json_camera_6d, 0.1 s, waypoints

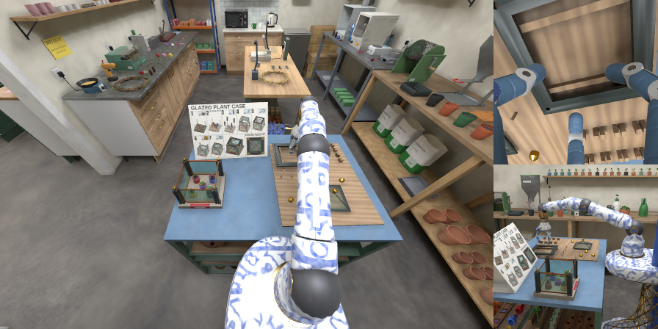R 270 -92 904, 0 67 74, 69 -54 48, 69, tips 0 -42 146, 37 21 146, -36 21 147. Base. Head 0 49. Camera 1605, 0 -66 -75
{"arm": {"position": [0.270, -0.092, 0.904], "rotation": [-0.722, -0.516, 0.461, 0.691, -0.536, 0.485], "gripper": 0.069, "thumb": [0.000, -0.042, 0.146], "index": [0.037, 0.021, 0.146], "middle": [-0.036, 0.021, 0.147]}, "base": [0.000, 0.000, 0.000], "head": [0.000, 0.849]}

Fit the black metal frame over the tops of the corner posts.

{"arm": {"position": [0.270, -0.092, 0.903], "rotation": [-0.725, -0.514, 0.459, 0.689, -0.539, 0.485], "gripper": 0.069, "thumb": [0.000, -0.043, 0.146], "index": [0.037, 0.021, 0.146], "middle": [-0.037, 0.021, 0.147]}, "base": [0.000, 0.000, 0.000], "head": [-0.002, 0.849]}
